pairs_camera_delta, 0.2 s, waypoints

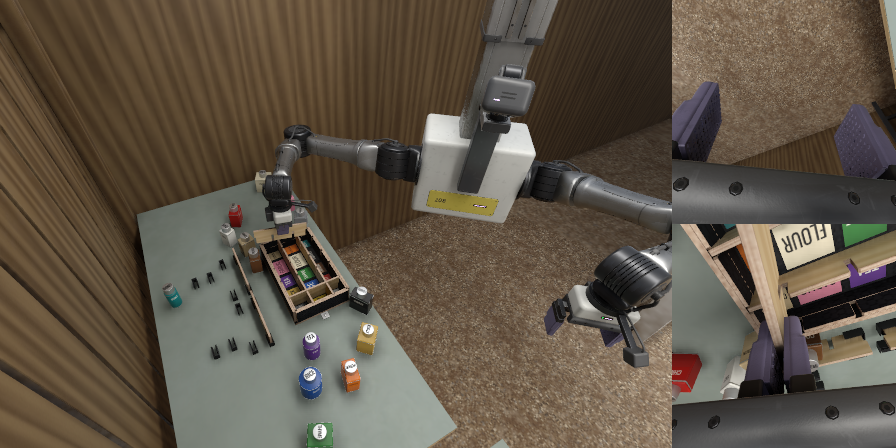R -176 18 1148, -4 73 69, 29 67 -69, 5. L 478 208 687, 0 72 70, -97 -16 16, 94. Camera 961, 0 -72 -70

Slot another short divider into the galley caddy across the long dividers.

R: position x=+18 y=+4 z=+20 rotation rx=+0.1 ry=-6.1 rz=-6.0 grip=-5 | L: position x=+0 y=+0 z=+0 rotation rx=+0.0 ry=+0.1 rz=+0.0
